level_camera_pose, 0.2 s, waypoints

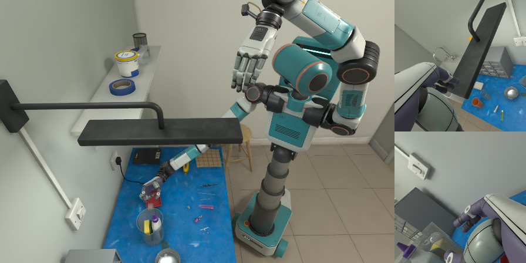R -246 1002 690, 21 0 -98, -98 0 -21, 40, tips 15 20 122, 24 75 123, 6 75 123, -9 32 78, -18 32 70. L 132 298 597, 0 100 0, 59 0 81, 93, tips 15 10 122, 21 -103 119, 4 -105 123, -13 -106 119, -28 -102 98. Camera 1108, -1 63 77, 100 1 0
R439750422521500402402500479040t500500500i500500500m500500500r500500500l500500500 L533574399500600500559500581093t500500500i500500500m500500500r500500500l500500500

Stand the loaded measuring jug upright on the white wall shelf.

R439750420521500402402501479040i500500499r499500499l501500500
